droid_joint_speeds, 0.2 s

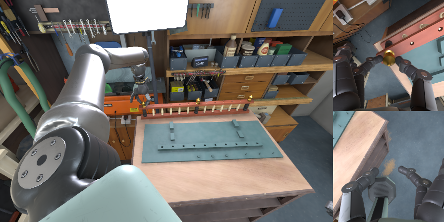R joints 111 46 -113 126 -71 -17 -102, 533 -203 220, 43 -1 -90, -1 -100 0, 40, tips 0 -30 145, 23 102 129, 0 28 147, -23 103 129. L joints 110 66 -138 55 -69 23 -172, 476 691 136, 0 0 -100, 32 -95 0, 24, tips 0 23 145, 23 -77 145, 0 -19 147, -23 -79 145. Torso joints 934. Base. Head 48 42. Camera 112 64 708, 49 55 -67, 74 -67 0

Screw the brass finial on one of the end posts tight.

[0.00, -0.01, 0.00, -0.01, 0.00, 0.00, 0.00, 0.68, 0.000, 0.000, 0.000, 0.000, 0.000, 0.000, 0.000, 0.000, 0.000, 0.000, 0.000, 0.000, -0.19, 0.05, 0.36, -0.08, -0.15, -0.14, 1.37, 0.80, 0.000, 0.010, -0.002, 0.000, 0.000, 0.000, 0.000, -0.014, -0.004, 0.000, 0.000, 0.000, 0.000, 0.000, 0.000, 0.00, 0.00, 0.00]
